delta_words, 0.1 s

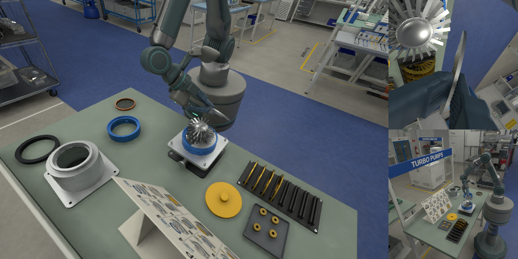R 93 389 528, 74 67 9, 49 -63 60, 3. Base. Camera 647, 7 69 72, 100 -10 0

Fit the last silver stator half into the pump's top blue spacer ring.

R left 29 up 1 away 17 tipaway 2 cw 9 tipright 2 close 3 B500500500
